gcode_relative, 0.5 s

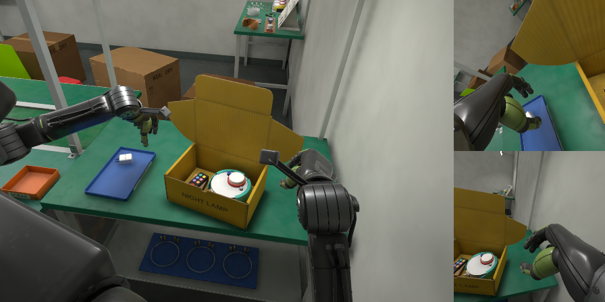R 482 -231 296, 39 46 -80, 92 -20 34, 26, tips 15 26 125, 24 68 125, 6 68 125, -10 40 66, -21 39 60. L 592 249 165, 4 9 -100, -95 -32 -7, 50, tips 15 -14 125, 23 -79 126, 6 -79 125, -10 -40 66, -21 -39 60. Base. Camera 2 -298 716, 72 33 -62, 44 -90 4

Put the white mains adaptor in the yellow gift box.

T1 G91 G1 X0.0 Y0.3 Z0.1 A0.0 B0.0 C0.0 S25.8
T2 G91 G1 X5.4 Y99.0 Z-47.7 A-1.1 B2.4 C14.5 S50.7
T2 M100 (thumb) 0.0 2.2 1.0
T2 M100 (middle) 0.0 -1.3 0.0
